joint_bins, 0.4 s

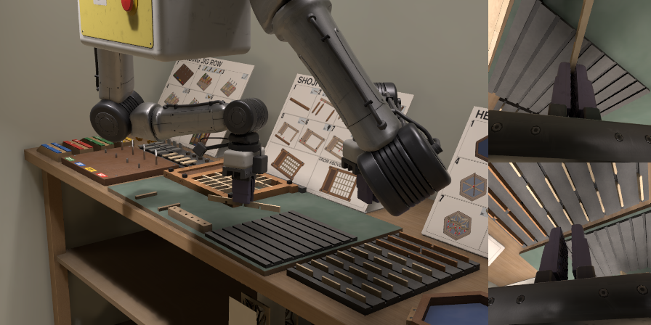R joints 7 43 -42 128 37 -99 -20, 304 -219 156, 0 1 -100, -97 26 0, 9. L joints 7 25 -60 120 23 -100 2, 229 73 90, -7 -3 -100, 90 44 -8, 4. Torso joints 624. Base. Camera -652 -1125 581, 57 78 -27, 80 -59 -1

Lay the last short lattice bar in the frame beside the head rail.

128 128 128 128 128 128 128 26 123 142 169 121 155 137 149 0 128 128 128 128
